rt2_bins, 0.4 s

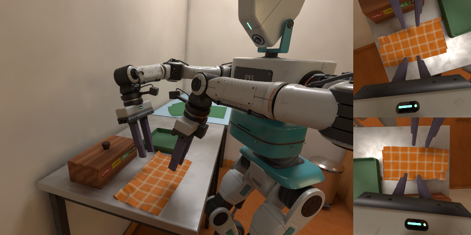R 521 1 78, -21 19 -96, 71 70 -2, 34. L 443 96 78, 21 -19 -96, -71 -70 -1, 32. Base. Camera 611 590 396, -30 -90 -31, -95 30 4

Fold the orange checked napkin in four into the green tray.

0 130 141 124 134 130 160 187 120 120 125 122 127 161 191 128 128 128
